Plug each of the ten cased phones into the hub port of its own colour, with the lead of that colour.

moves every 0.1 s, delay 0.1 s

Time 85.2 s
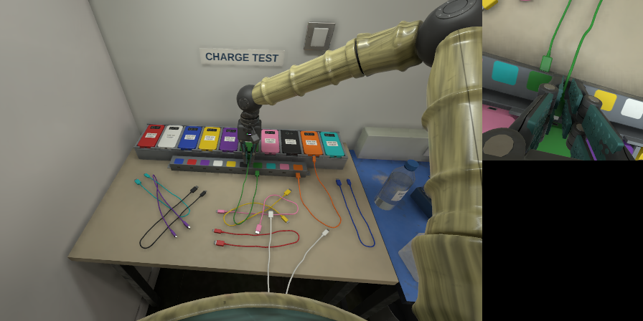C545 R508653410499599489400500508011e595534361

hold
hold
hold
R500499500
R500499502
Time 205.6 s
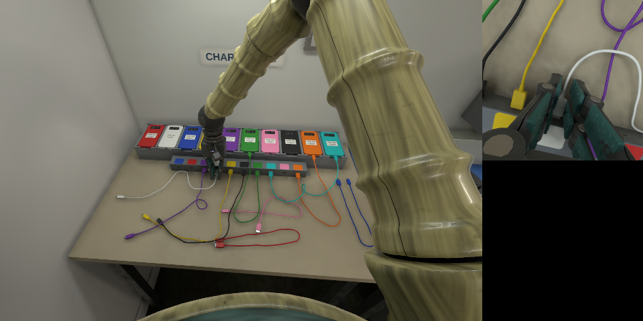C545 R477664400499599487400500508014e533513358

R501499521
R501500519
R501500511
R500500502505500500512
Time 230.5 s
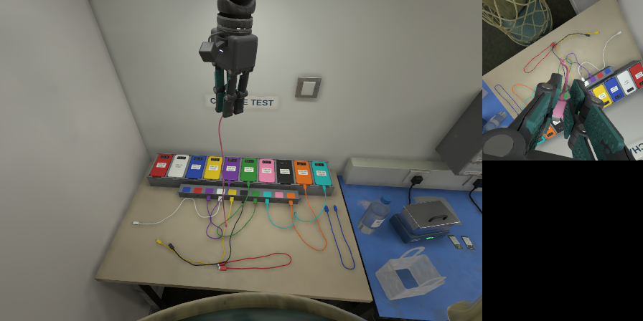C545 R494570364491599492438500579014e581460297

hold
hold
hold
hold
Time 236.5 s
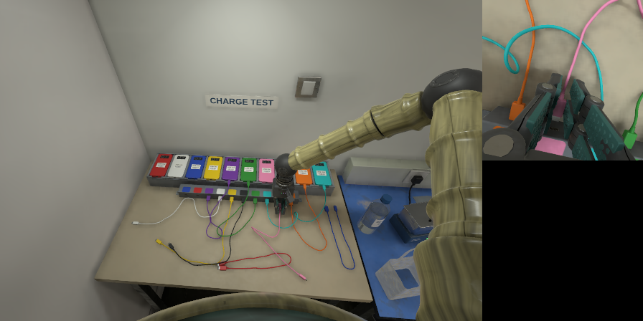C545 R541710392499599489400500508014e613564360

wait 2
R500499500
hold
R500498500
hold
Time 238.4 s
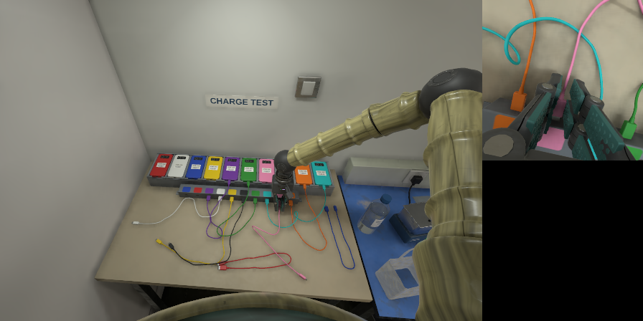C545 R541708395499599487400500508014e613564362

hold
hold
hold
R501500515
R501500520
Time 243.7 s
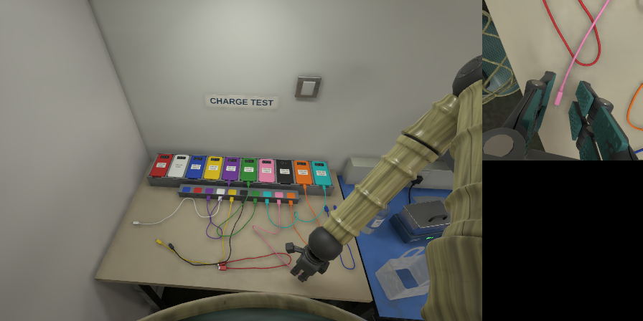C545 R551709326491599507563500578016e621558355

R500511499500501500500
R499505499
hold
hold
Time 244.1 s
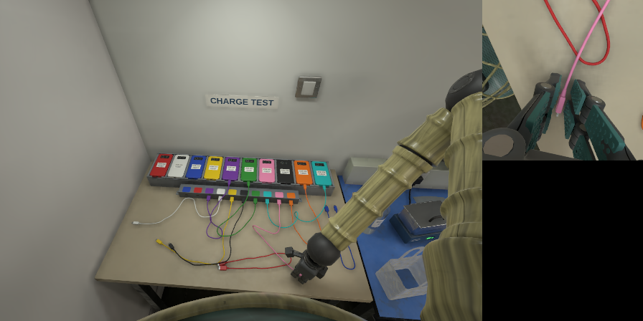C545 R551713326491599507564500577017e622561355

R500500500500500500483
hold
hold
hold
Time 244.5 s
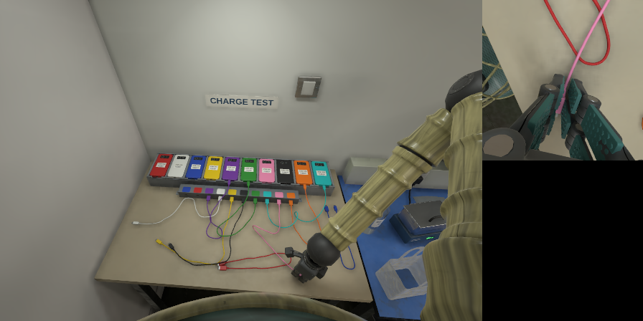C545 R551713325491599507564500577007e623561355

hold
hold
R493493502
R486486504500501500500
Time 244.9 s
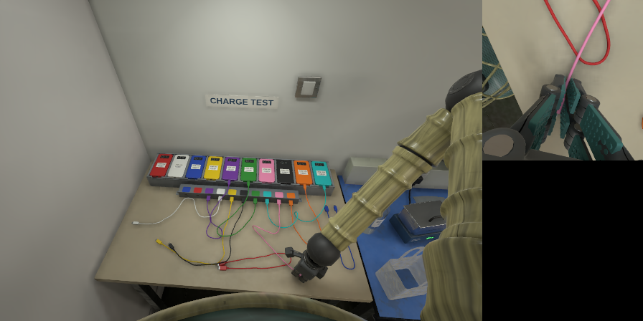C545 R551713326491599507564500577006e622561355

R476480506500506500500
R467476508500514500500
R460477511500523500500
R456482512500529500500
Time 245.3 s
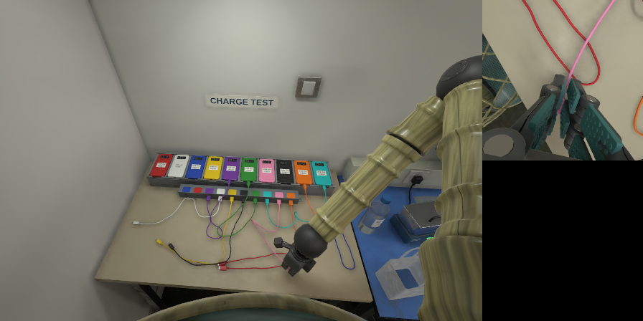C545 R540704329492599508575500566006e616556358

R457489511501532500500e484522511
R459494511501534500500
R462499511501534501500
R463501510501534501500e480528511
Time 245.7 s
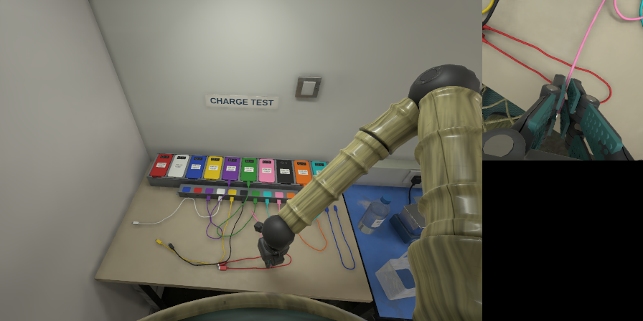C545 R519699334499599511599500516006e605565365

R465503509501534501500e480527510
R466503508501534500500e476526510
R466503509501534500500
R466502509500534501500e477523507
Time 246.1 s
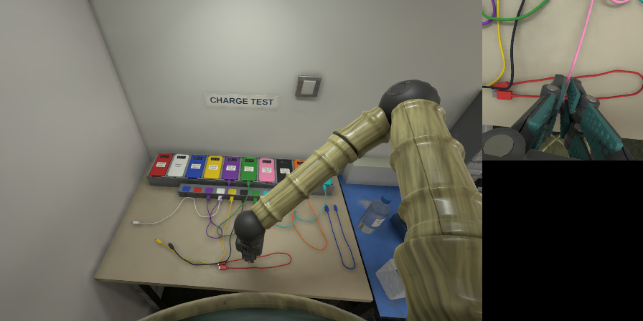C545 R506699338504599511596499471006e597573368

R465502508500533501500e476523506
R465503508501533500500e474523506
R464503509501534500500e472523505
R463503510501534500500e474520505
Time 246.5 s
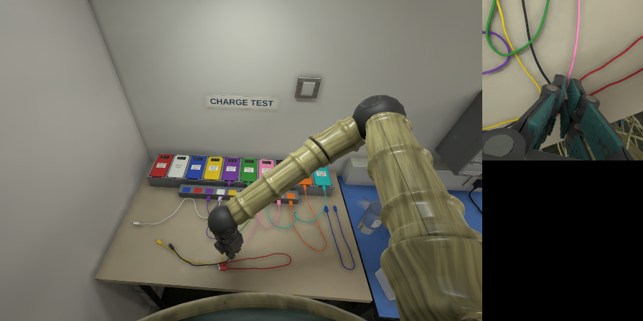C545 R489702343510599507564499423006e583587372

R461503510501534501500e473519504
R458503511500534501500e471519503
R454504512500532500500e466521502
R452507512501528500500e463521501
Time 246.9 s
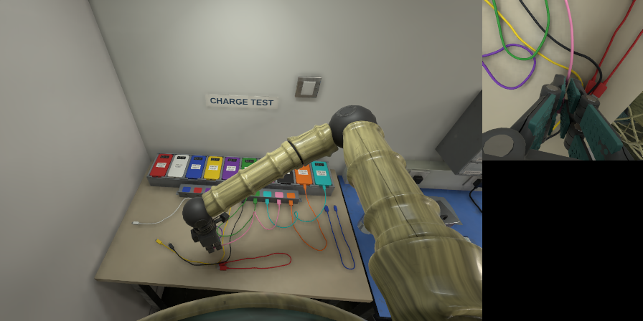C545 R474703347512599502524499403006e573593373

R455512511501518500500e462519500
R461517509501508501500e466516499
R476519506501503501500e479514498
R490518503e490514497
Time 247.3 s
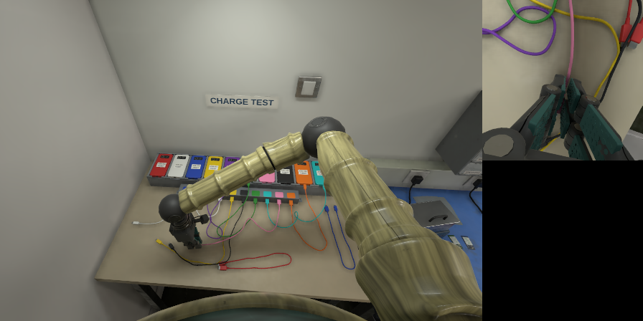C545 R456709351512599499500499400006e557601373

R499512501e497508498
hold
hold
hold
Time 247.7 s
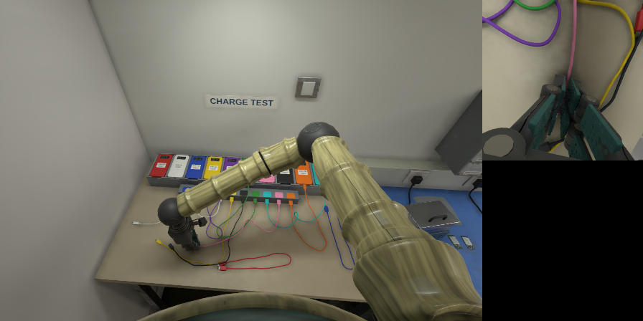C545 R454713352512599500500500400006e554605373

hold
hold
R500501499
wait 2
R500501499500500500514
hold
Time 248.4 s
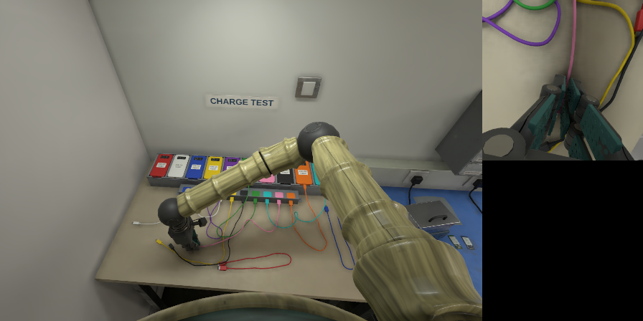C545 R454713352512599500500500400006e554605373

hold
R500500500
R500494500
R500485500
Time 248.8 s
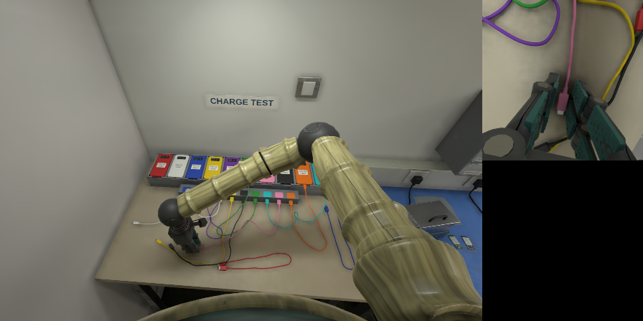C545 R455713352512599500500500400021e554605373

R500476500500500500539e504486503
R500470500e506484503
R500474501e503487502
R500488501
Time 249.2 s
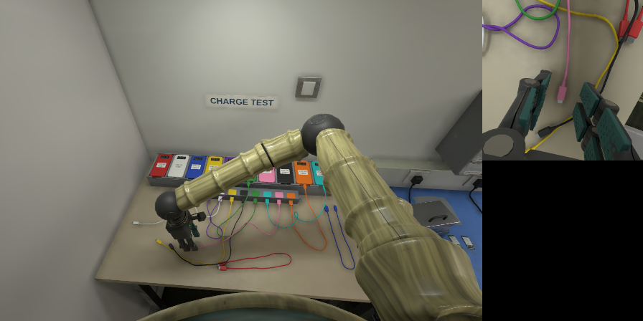C545 R454702352511599500500500400054e556600374

R500498500
hold
hold
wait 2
R502506499500498500462
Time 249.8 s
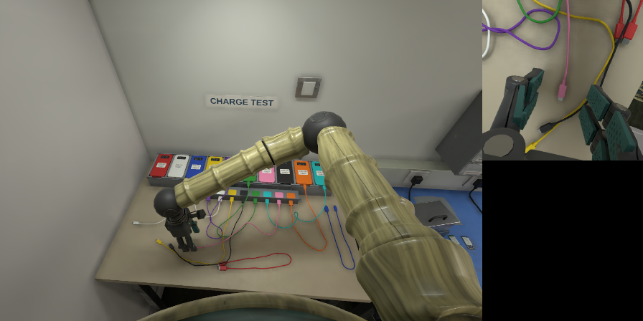C545 R455701352512599500500500400060e556598374

R503513499500496500500
R504518499500495500500
R505520498500495500500e500512498
R503520499500496500500e501512498
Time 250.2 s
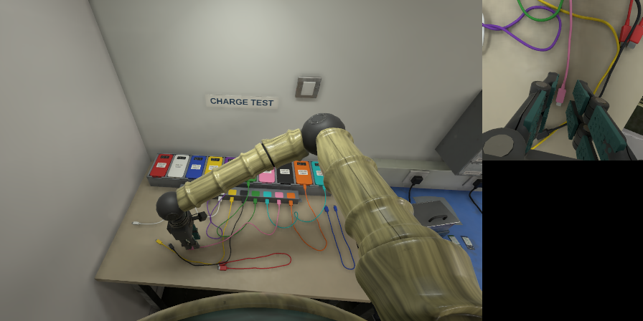C545 R456707352512599501506500400022e556601374

R502517499e499511498
R500511500
R500507499
R500503500
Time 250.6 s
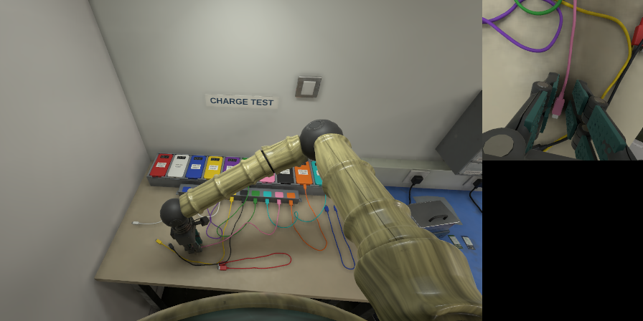C545 R457713351512599501509500400022e555604373

hold
hold
R500502500500500500490
R500502500500500500490
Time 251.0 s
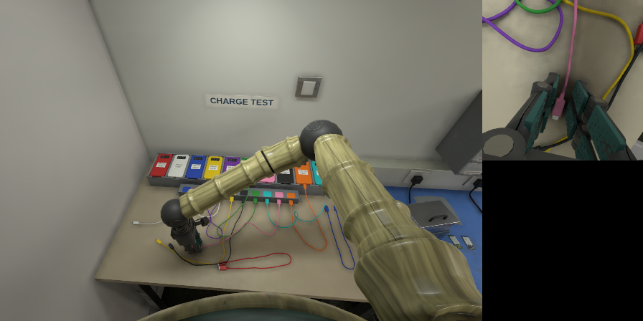C545 R457713351511599501509500400022e556604373

R500502500500500499490
R500501500500500499488
hold
hold
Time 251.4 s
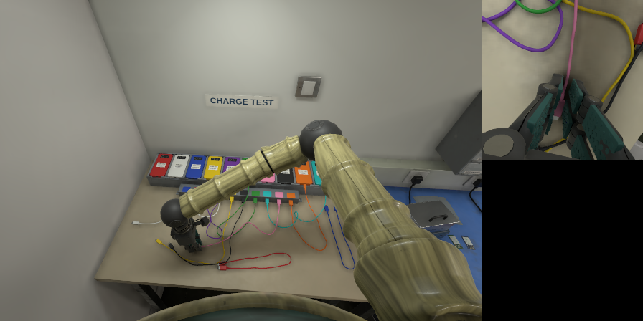C545 R457713351512599501509500400011e555604373

hold
hold
R501492499
R504481500e508489502
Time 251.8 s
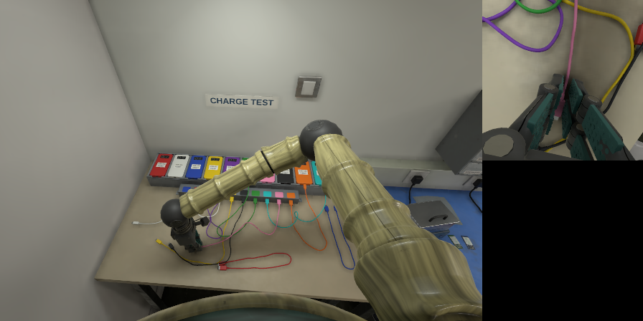C545 R457713351512599501509500400011e555604373

R512468501500504500500e519484502
R522462501500509500500e528479502
R532462502499516500500e540476501
R539465504499523500500e548481497
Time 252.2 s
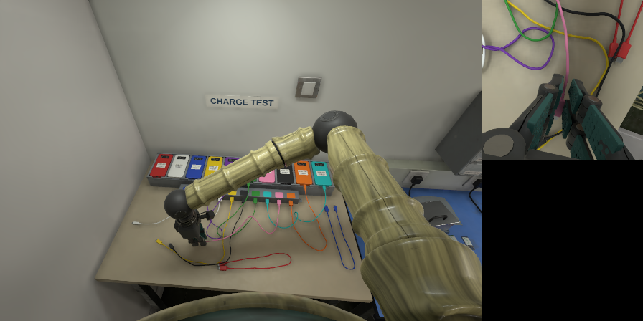C545 R466697352511599500495500400011e568594374

R544470504499530499500e554486493
R547473504500534499500e557486490
R548477505500536499500e558490486
R549478506500538499500e561490482
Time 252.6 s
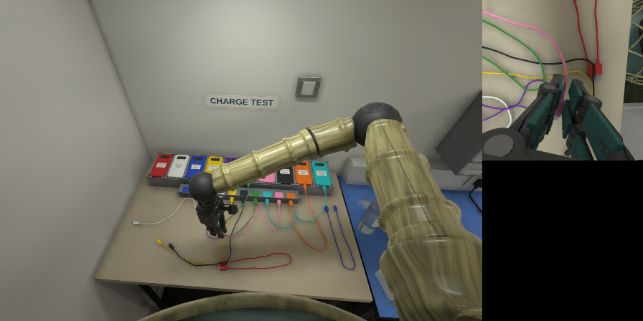C545 R483686353510599495455500411011e586589371

R550481510500539500500e562491477
R550484514500539500500e561493473
R547489520499538499500e554495473
R544495527499536499500e546496474
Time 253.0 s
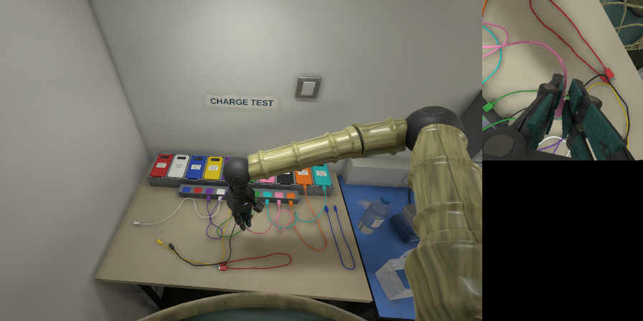C545 R505679358505599490413499450011e613587361

R537503535500533499500e536499478
R531509541501529500500e524503483
R523516545501524500500e512505491
R517520546501518499500e502508498
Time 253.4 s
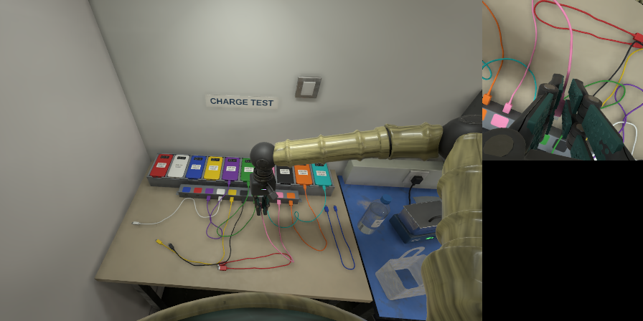C545 R521682377499599488400499500011e630586351

R512522547501509499500e493509504
R511523547e490509506
R509524545e488510507
R508524541e486511508
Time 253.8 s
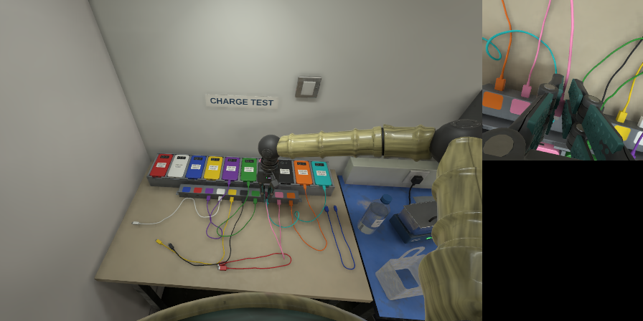C545 R527692397499599487400500509011e626591353

R505520531e487511507
R502515520
R499507512
R499502507
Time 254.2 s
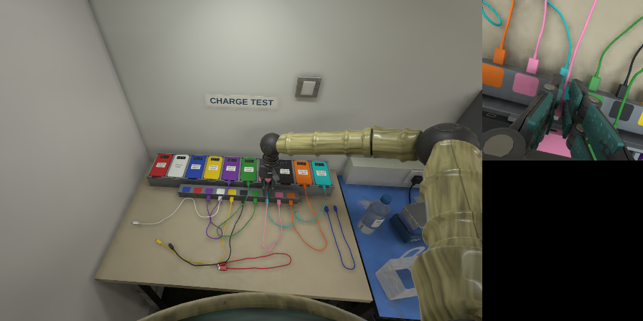C545 R529698407499599488400500508011e623594354

R499500503500500500500
hold
hold
hold
hold
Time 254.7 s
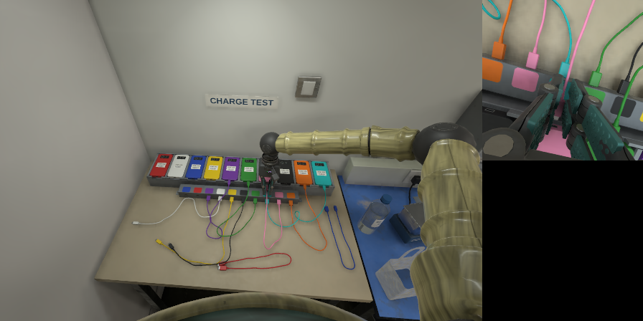C545 R529698408499599488400500508011e621594355

hold
R499499499
hold
R499499500
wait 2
R500498501
R500497503
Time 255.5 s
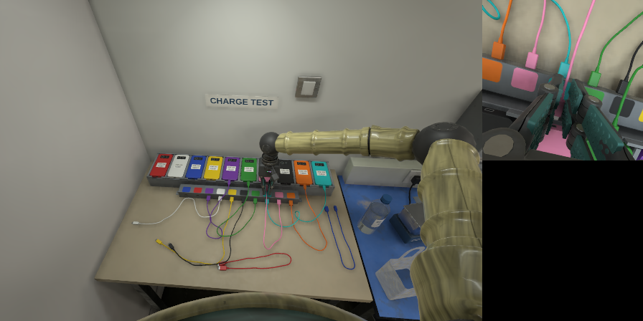C545 R529698409499599488400500508011e621594355

R500497504
R500498503
R500499503
R500500503
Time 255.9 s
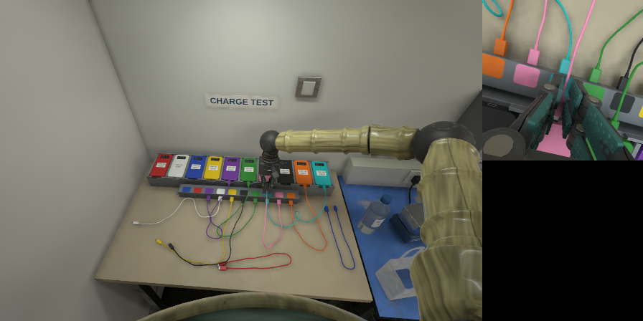C545 R529697410499599488400500508011e621593356

R499500504
R500499505
R500499505
R500500505
